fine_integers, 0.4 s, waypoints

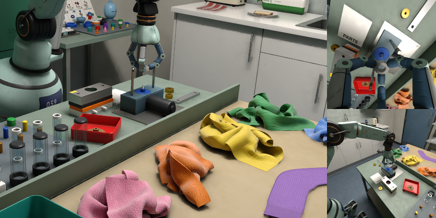R 518 -157 131, 0 0 -100, 98 -19 1, 27, tips 0 -21 132, 19 11 132, -19 11 132. Base. Camera 1171 -1480 570, -37 86 -36, 91 42 6
51760,-15652,13130,24153,19995,15,2693,0,-2058,13187,1878,1068,13176,-1937,1089,13183,0,0,0

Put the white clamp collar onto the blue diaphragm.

51949,-16128,8761,24113,19951,25,1212,0,-1753,13051,1437,798,12928,-1455,812,12955,-11,13,-1
